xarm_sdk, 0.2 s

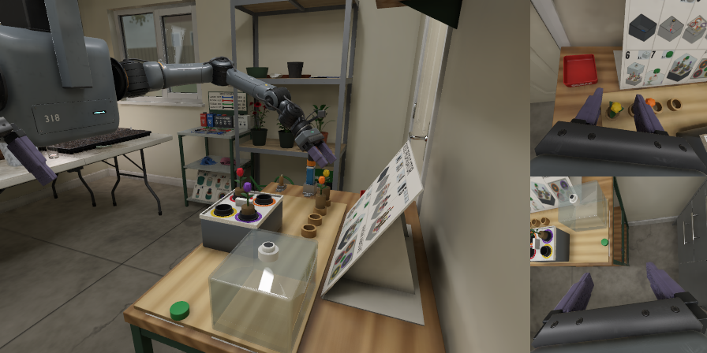R 383 -334 286, 44 21 -87, 16 -98 -15, 94. L 685 410 169, 70 -20 -68, -28 -96 0, 55. Base. Camera 850 -554 436, -36 88 -32, 93 38 0
right.set_servo_cartesian([382.5, -334.2, 286.2, -170.2, -27.8, 4.9])
right.set_gripper_position(850)
left.set_servo_cartesian([684.8, 409.5, 168.9, -179.9, -47.1, -16.1])
left.set_gripper_position(494)
base.move(0.0, 0.0, 0.0)

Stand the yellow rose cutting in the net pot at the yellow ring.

left.set_servo_cartesian([681.9, 408.6, 155.9, -179.9, -47.1, -16.1])
base.move(0.1, 0.2, 0.0)
